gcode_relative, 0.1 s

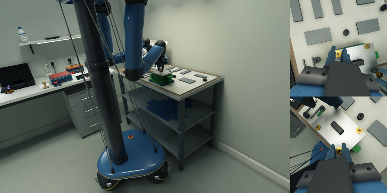R 348 -48 926, 31 43 -85, 81 -58 0, 20. L 448 66 925, 48 -20 -85, -38 -93 0, 20. Base. Camera -430 -992 1296, 49 75 -44, 81 -58 -10

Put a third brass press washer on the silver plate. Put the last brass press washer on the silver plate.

T1 G91 G1 X-1.8 Y-0.2 Z-4.6 A0.0 B0.0 C0.0 S0.3
T2 G91 G1 X0.2 Y0.5 Z-4.6 A0.0 B0.0 C0.0 S0.4
